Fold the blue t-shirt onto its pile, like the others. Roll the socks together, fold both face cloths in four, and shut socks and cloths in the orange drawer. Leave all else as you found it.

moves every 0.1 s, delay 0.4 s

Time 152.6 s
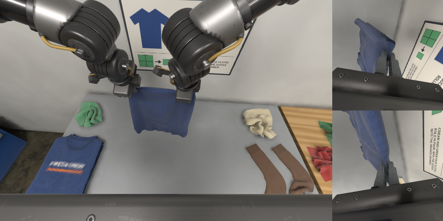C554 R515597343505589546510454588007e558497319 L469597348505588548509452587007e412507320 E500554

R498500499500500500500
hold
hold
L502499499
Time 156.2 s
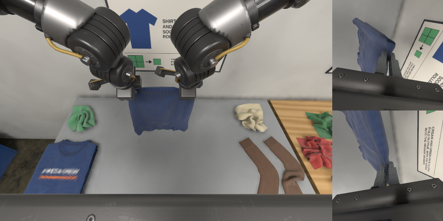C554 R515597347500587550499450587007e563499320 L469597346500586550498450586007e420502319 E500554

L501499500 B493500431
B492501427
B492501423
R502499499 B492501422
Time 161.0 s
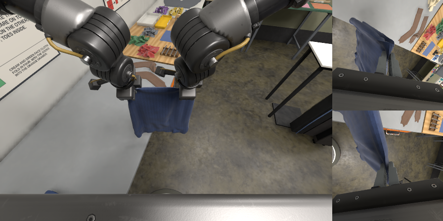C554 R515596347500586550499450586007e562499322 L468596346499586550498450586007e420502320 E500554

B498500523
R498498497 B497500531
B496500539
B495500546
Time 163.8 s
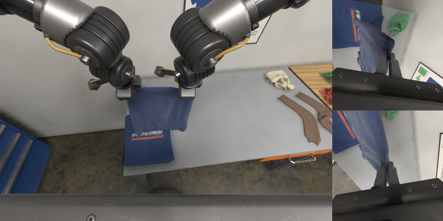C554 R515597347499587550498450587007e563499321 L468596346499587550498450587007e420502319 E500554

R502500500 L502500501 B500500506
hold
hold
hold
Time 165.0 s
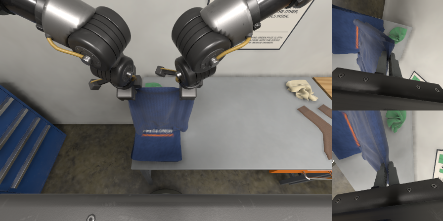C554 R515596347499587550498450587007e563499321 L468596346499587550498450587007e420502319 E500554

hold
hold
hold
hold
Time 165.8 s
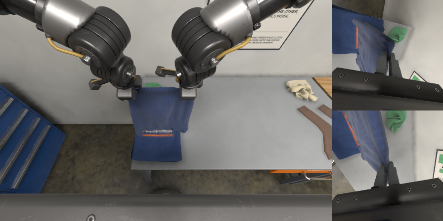C554 R515596347499587550498450587007e563499321 L468596346499587550498450587007e420502319 E500554

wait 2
R499500515501500500500 L499500516501500500500
R498500530502500500500 L498500531502501500500
R498501536503501500500 L497501538503501500500
R498501537503501500500 L497502538503501500500
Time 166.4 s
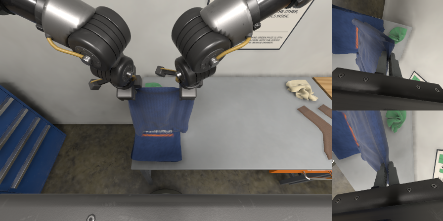C554 R515596347499587550498450587007e563499320 L468596346499587550498450587007e420502319 E500554

R498501534503500500500 L497501535503500500500
R498501532504500500500 L498501533503500500500e496508503
R498501530504501500500 L498500532504501500500e497508503
R498501530503501500500 L498501532504501500500e497509503
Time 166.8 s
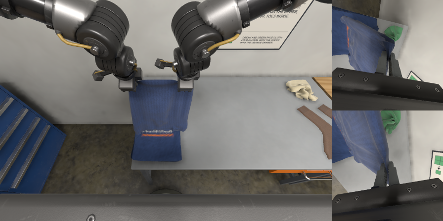C554 R514597359500585552499448585007e564502322 L468597359500585552499448585007e416507321 E500554

R498502531503500500500 L498502532503501500500
R498503531504500500500 L498503532503501500500
R498503532e492509504 L498504533503500499500
R498504533503500500500 L498504533503500499500
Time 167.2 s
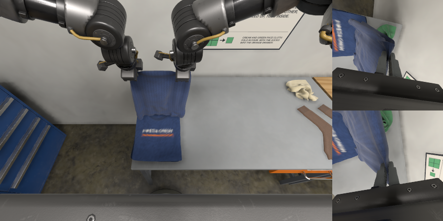C554 R513598374500583556500444583007e564507325 L466598374500583556500444583007e414511322 E500554

R498505534503500500500 L498505533503500500500
R498506533503500500500 L498506533503500500500
R498508531503500500500 L498508532503500500500e508512505
R498509528503500500500e494524507 L498509528503500500500e508511505
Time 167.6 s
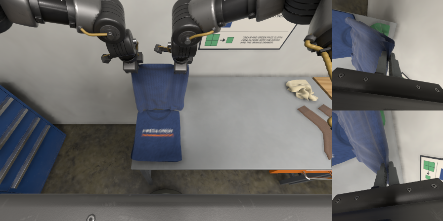C554 R512599388501581559501441581007e561511327 L465599388501581559500441581007e414516324 E500554

R498510521503500500500 L499510521503500500500e506512504
R500511513503500500500 L500511513503500500500e503512503
R499514505 L500514505e502512503
R499517500 L500517499e501512503
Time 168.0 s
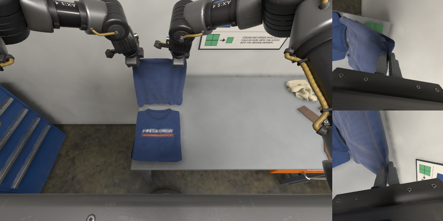C554 R511603402501579562501438579007e557518329 L464603402500579562501438579007e417522327 E500554

R499518497 L500518497501500500500e499511502
R500517496 L500517496e498509501
R500513493 L500512493
R500508489 L500508489
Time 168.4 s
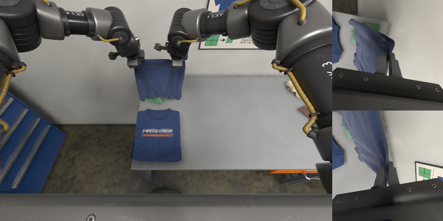C554 R510609407501577564501436577007e555526331 L463608407500577564501436577007e419527328 E500554

R500504483 L500504484
R500503478 L499503479
R500502476 L499503475
R499503475 L499503474
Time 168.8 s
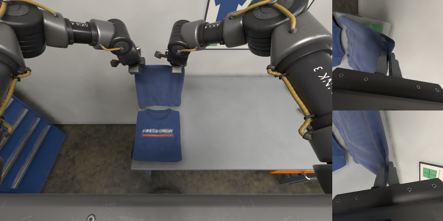C554 R510615405501577564501436577007e555531332 L463615406500577564501436577007e419531329 E500554

R499504475 L499504476e494497498
R499505477 L500505477e496496498
R499507479 L500507478
R500508479501500500500 L499508479501500500500
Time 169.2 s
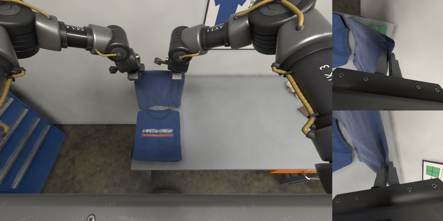C554 R510617397501577564501436577007e557530332 L463617397500577564501436577007e415531329 E500554

R500510479 L499510480
R499511480 L499512480
R499513480501500499500 L499514480
R500515481 L499514481
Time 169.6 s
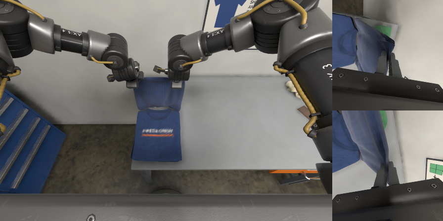C554 R510619387501577564501436577007e558529332 L463619387501576564501436576007e413530328 E500554

R500516481 L499515481501500500500e504507502
R500517480 L500517480
R500519480501500500500 L500518480
R499520480 L500520480
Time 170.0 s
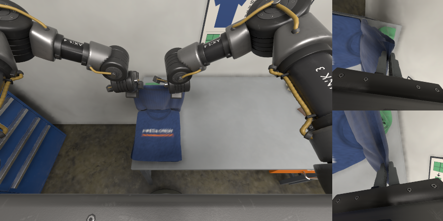C554 R510625377501576565501435576007e557531332 L463625377501576565501435576007e412533328 E500554

R499520481 L500521481501500500500e500526502
R499521481501500499500 L499522481e497531501
R499523480 L499523481501499500500e503528501
R499522482501500500500 L499522482e507522501
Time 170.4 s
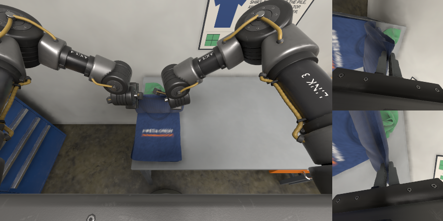C554 R510633368501575566501434575007e553537333 L463633369501575566501434575007e414538329 E500554

R500513489 L500513488501500500500e505512500
R501505496 Le502504500
hold
hold
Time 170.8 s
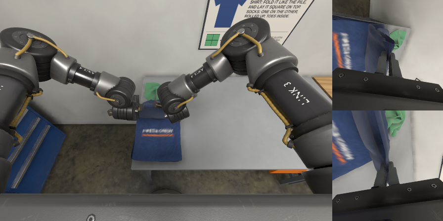C554 R510641361501575567501433575007e548545332 L463641361501575566501434575007e414549330 E500554

hold
hold
L499500500
R500499500
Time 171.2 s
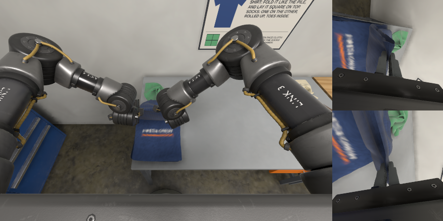C554 R509645358501574567501433574007e546548332 L463645358501574567501433574007e415553330 E500554

L499500500
hold
hold
R500500500
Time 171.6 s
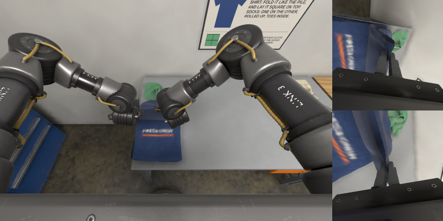C554 R509645358501574567501433574007e546548332 L462645359501574567501433574007e415553330 E500554

R500500500
R500502497 L500502497
R500512487499500500500 L500511487498500500500
R500521476497500500500 L500521477497500500500e500524499
R499524472497500500500 L499524473497500500500e499532496
R499524473497500500500 L499524472497500500500
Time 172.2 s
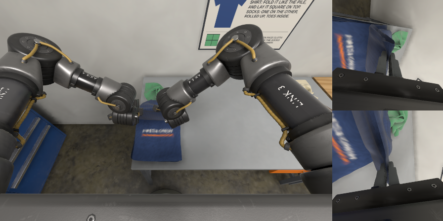C554 R509645358501574567501433574007e546548332 L462645359501574567501433574007e415553330 E500554

R499523474496500500500 L499523473496500500500
R501522475497500500500 L500522475496500500500
R501521476497499500500 L500521476497500501500
R499519477497499500500 L500519477497500501500
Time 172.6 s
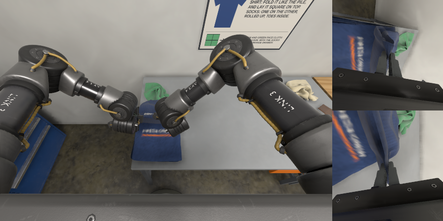C554 R509651351501576565501435576007e543555331 L462651352501576565501435576007e415561329 E500554

R499518478497500500500 L500518478497500500500
R500517479 L499517479e508517496
R499516480499500500500 L499516480499499500500
R499516480498500500500 L500516480498499500500
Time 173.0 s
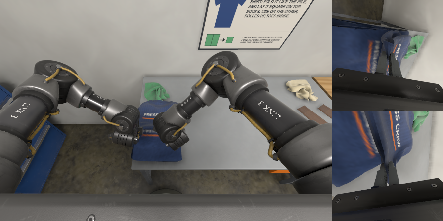C554 R509662339500580560501440580007e540564329 L462662339501580560501440580007e418571328 E500554

R500515481 L500515481e511514497
R500514482499500500500 L500514482499500500500e513512497
R500514482498500500500 L499513483499500500500e508513495
R500513483 L499513483498500500500e504514494
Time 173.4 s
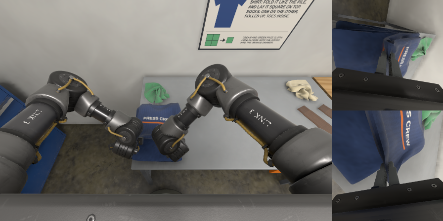C554 R509670330500582558501442582007e537572326 L462670330501582558501442582007e422579326 E500554

R499511484499500499500 L499512484e504515494
R499510486498500500500 L499510486499500500500
R500505492 L499506492
hold
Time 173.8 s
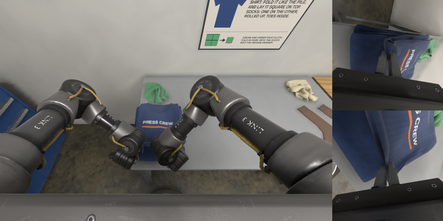C554 R509676323500583556501444583007e534579323 L462675323501583556501444583007e426586324 E500554

hold
R500500500
L500499500
hold
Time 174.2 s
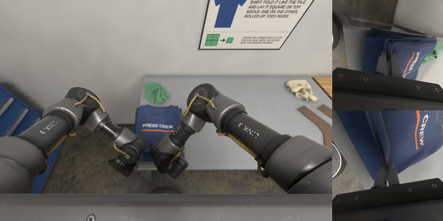C554 R509680316500584554501446584007e532584320 L462680317501584555501445584007e427591321 E500554

Le489507495
L501500499e476517488
Le470523482
Le470524480
Le473522480
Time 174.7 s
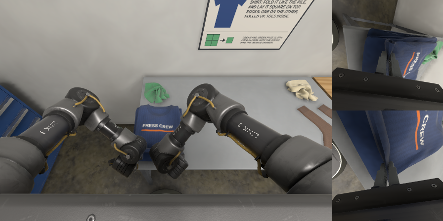C554 R509680316500584554501446584007e532584320 L462680317501584555501445584007e427591321 E500554

L500500500500500500500e475520478
Le476521476
Le478519476
Le481515479
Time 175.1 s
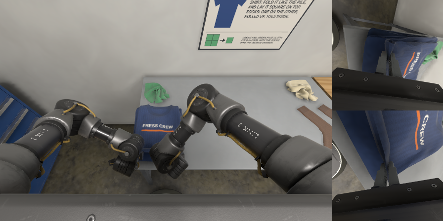C554 R509681316500584554501446584007e532584320 L462681316500584554501446584007e416600314 E500554

Le483510483
Le484506485
Le485503488
Le486501491
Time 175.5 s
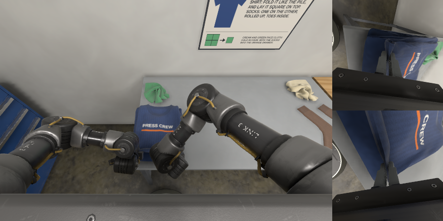C554 R509680316500584554501446584007e532584320 L462681317500584554501446584007e406608304 E500554

Le487499492
Le488498494
Le489497496
R500501497 L501499496
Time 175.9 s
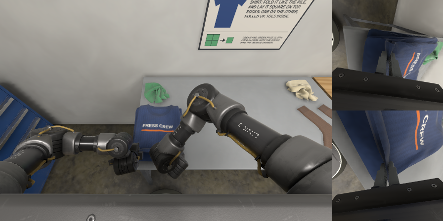C554 R509680316500584554501446584007e532584320 L462681317500584554501446584007e399612297 E500554

R500501493 L501500492
R500501490500500499500 L501501490
R500502489 L500501490
R500502489e488503493 L500501490
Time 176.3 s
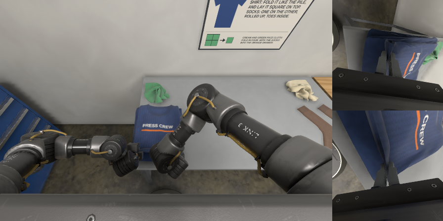C554 R509680316500584554501446584007e532584320 L462681317500584554501446584007e394612293 E500554

R500502490e486500493 L500502490
R500501494e489498495 L500502493
Re496499498
hold
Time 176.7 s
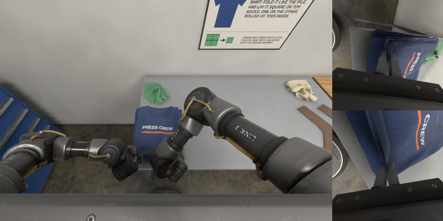C554 R509681313501584554501446584007e529586318 L462681313500584554501446584007e394612293 E500554

hold
R500500499
hold
hold
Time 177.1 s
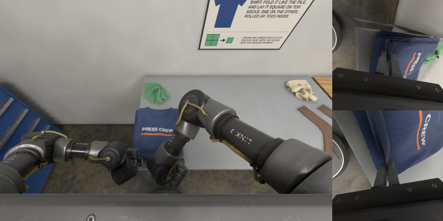C554 R509682310501584555501445584007e525586316 L462681311501584555501445584007e394612293 E500554

R500500499 L500500499
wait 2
R501500499500500500505 L500500499
R501499499500500500513 L500500499499500500513
R500499499 L500500499
R500498499499499500510 L500499498499500500523
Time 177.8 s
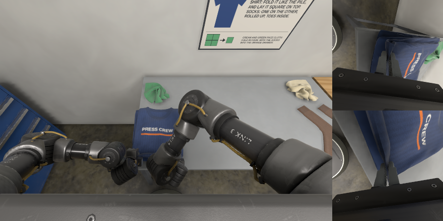C554 R509682310501584554501446584007e525586316 L462681310500584554501446584007e394612293 E500554

R500498498 L500498498
R500498497499500500500 L500498497499500500500
R500495492497500500500 L502495492497501500500
R500492487495500500500e497491502 L502492486496501500500
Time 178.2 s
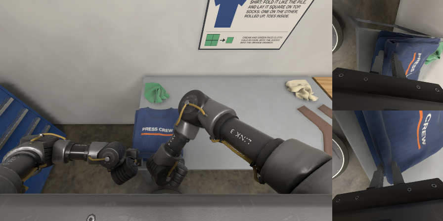C554 R509682309501584554501446584026e525586316 L462681310500584554501446584027e393613291 E500554

R500489483494500500500e494488502 L500488483495500500500
R500487484494500500500e495486504 L501484485495500500500
R501487490493500500500 L499485490494500500500
R503488496492501500500 L500485498493500500500
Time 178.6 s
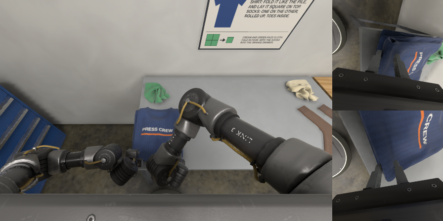C554 R509680307501586551500449586030e525585316 L462680307501587550501450587030e391619281 E500554

R506488499490501501500 L496485500492500501500
R507486499489500501500 L493483500491499501500e559514453
R509483498488500500500 L491482499490499501500e557510474
R511481497488500500500 L489481499489500501500e548507494
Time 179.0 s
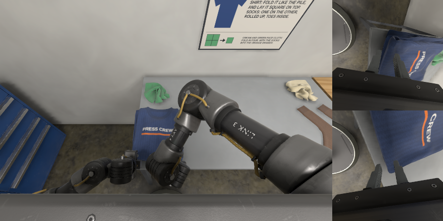C554 R510674302501591542500458591030e525579319 L462675302501591541501459591030e396633246 E500554

R508485498491500501500 L491484500492500501500e530504505
hold
R501499500 L500498501499500501500
hold
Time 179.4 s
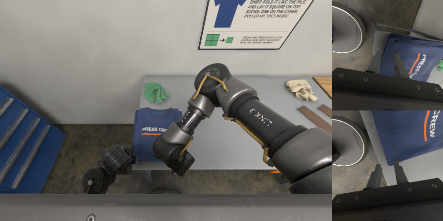C554 R512667301501596527501473596030e536570327 L458668301501597526501474597030e421640222 E500554

hold
R506497504499504500503 L498499500
R514493508498509501505 L495498501501500500503
R520490512497513502500 L491498501
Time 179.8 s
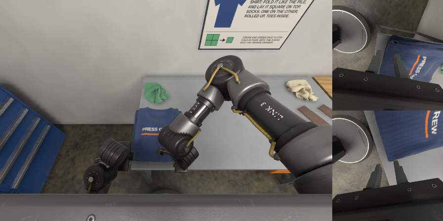C554 R514665300500598521501479598030e543566329 L457665301500598520502480598030e429641223 E500554

R524488514496516502503 L488498501501500500505
R526487514496518502500 L488498501
R525488514496518502503 L487498500500500500503
R524489513496518502500 L487498500
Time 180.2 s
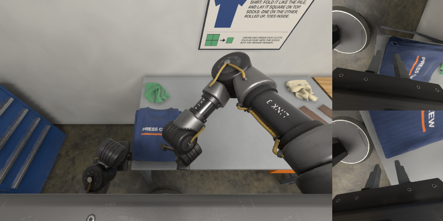C554 R518663302501598519510481598035e548565331 L455664301500598521502479598032e429641223 E500554

R524489512496518502503 L487498501501499500500
R523489512496518502500 L487498501
R522490512496518502503 L487498501501500501505
R521491510496518502500 L487498501
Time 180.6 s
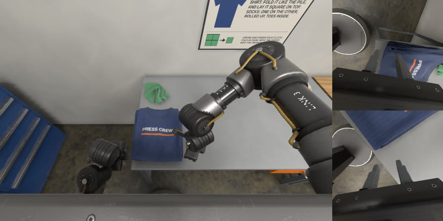C554 R529657309502599513536487592041e566558334 L449664301500598521502479598038e429641221 E500554

R521492510496518502503e532488492 L487498501
R520492509496518502500 L488498500e500500498
R519493508496517501500 L487497500501500500504
R519494508498518501500 L487498501
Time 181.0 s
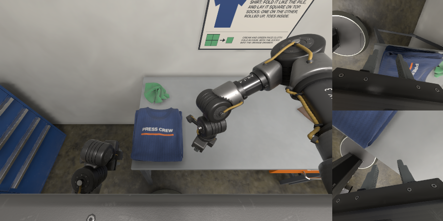C554 R539653314502600506561494579047e583553332 L443663302500597523501477597043e428640220 E500554

R519495508499518500500 L487499501501500500503
R519494508500518500500 L487498501
R518495508500519500500 L487498501
R517495507500519500500 L487497501501499501500
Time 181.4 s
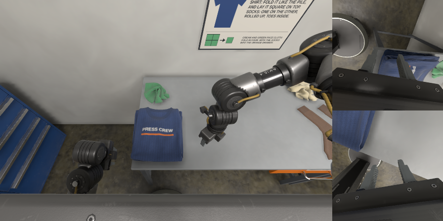C554 R547650318500600500578499563050e597548329 L439662302500597523501477597047e428640218 E500554

R517496507500518500500 L487497501501499501504
R517496506500518500500 L487498500
R516496505500518500500 L487498501500500500503
R515497505500518499500 L487498501
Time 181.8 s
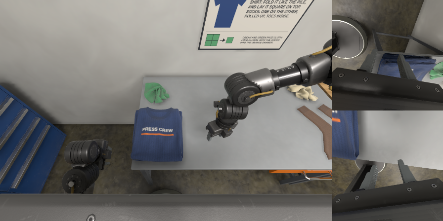C554 R556647322500600499594500535050e607546325 L432661302500597524501476597050e429640218 E500554

R515497505500518499500 L487498501501500500500
R513498504500517500500e510495493 L488498500
R511499503500514500500 L490499500
R509499502500511500500 L492499500500500501500
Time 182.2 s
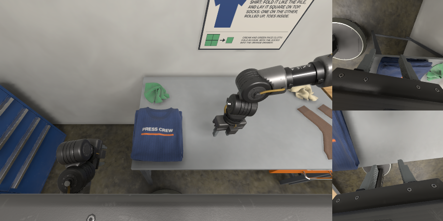C554 R562646324499600500599501511050e615545321 L427660302499597525501475597057e429640219 E500554

R506499501500508500500 L495499500500500501503
R503500501500504500500 L497499500
hold
hold
